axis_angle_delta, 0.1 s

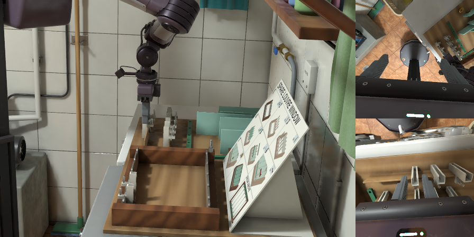R 339 -212 83, 0 0 -100, 70 71 0, 30. L 482 36 479, 0 0 -100, 0 -100 0, 110. Base. Camera -783 -1547 669, 65 69 -32, 73 -68 4

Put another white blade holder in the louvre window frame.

right position: 0.1 0.0 0.0; rotation: -0.09 -0.93 -0.37 0.1; gripper: 0.0
left position: 0.0 0.0 0.0
base: 0.0 0.0 0.0
